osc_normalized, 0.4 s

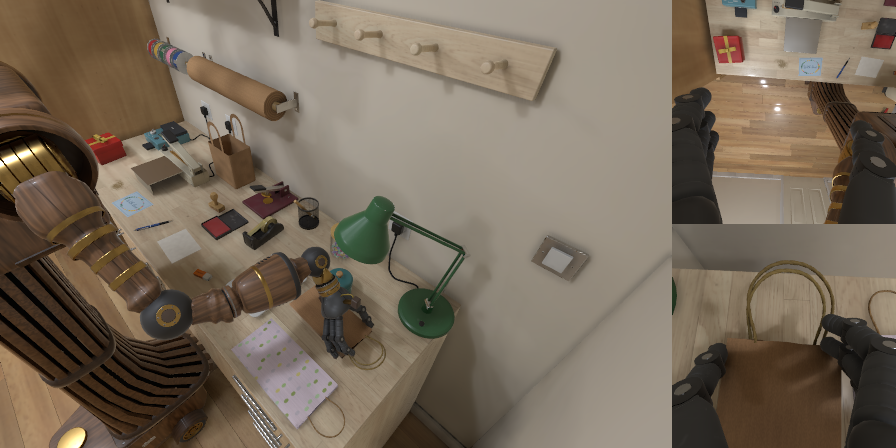R 452 -730 71, -2 -66 -75, -99 -8 9, 90, tips 0 -65 146, 23 43 147, 0 43 147, -23 63 146. L 341 515 764, 0 0 -100, 0 -100 0, 126, tips 0 76 145, 23 -74 147, 0 -74 147, -23 -74 147. Camera 88 -991 879, 54 51 -67, 70 -71 2

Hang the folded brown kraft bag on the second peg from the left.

[-0.023, 0.024, 0.025, 0.012, 0.010, 0.021, -0.16, 0.000, -0.047, -0.005, 0.000, 0.016, -0.004, 0.000, 0.019, -0.001, 0.000, 0.032, 0.003, 0.004, -0.001, 0.000, 0.000, 0.000, 0.000, -1.00, 0.000, 0.000, 0.000, 0.000, 0.000, 0.000, 0.000, 0.000, 0.000, 0.000, 0.000, 0.000]
